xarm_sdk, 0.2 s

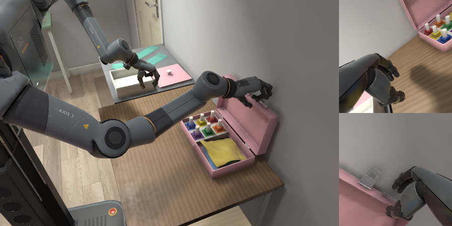R 792 -52 256, 54 2 -84, 84 3 54, 43, tips 17 17 123, 26 76 125, 6 77 124, -13 40 67. L 449 321 145, 0 -2 -100, -99 -17 0, 37, tips 17 -20 124, 26 -73 124, 6 -74 125, -13 -40 66. Base. Camera 378 -701 793, 12 77 -63, 98 -19 -5
right.set_servo_cartesian([792.0, -52.4, 255.7, 147.2, -0.1, 91.9])
right.set_gripper_position(381)
right.move_thumb(16.8, 16.9, 123.4)
right.move_index(26.2, 76.3, 124.6)
right.move_middle(5.6, 76.6, 124.4)
right.move_ring(-13.1, 40.1, 67.1)
left.set_servo_cartesian([449.0, 320.7, 145.4, 179.8, -1.0, -80.3])
left.set_gripper_position(326)
left.move_thumb(17.1, -19.9, 123.9)
left.move_index(25.9, -72.9, 124.5)
left.move_middle(5.6, -73.5, 124.6)
left.move_ring(-13.1, -40.3, 66.3)
base.move(0.0, 0.0, 0.0)

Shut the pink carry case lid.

right.set_servo_cartesian([792.4, -52.6, 255.3, 147.2, -0.2, 91.9])
right.move_thumb(16.8, 16.4, 123.5)
right.move_index(25.9, 76.9, 125.0)
right.move_middle(5.6, 76.9, 124.2)
right.move_ring(-13.3, 40.7, 66.8)
left.set_servo_cartesian([449.3, 321.7, 145.3, 179.7, -0.8, -80.3])
left.set_gripper_position(325)
left.move_thumb(17.2, -20.0, 123.9)
left.move_index(25.5, -72.8, 124.4)
left.move_middle(5.6, -73.4, 124.5)
left.move_ring(-13.3, -40.7, 66.2)
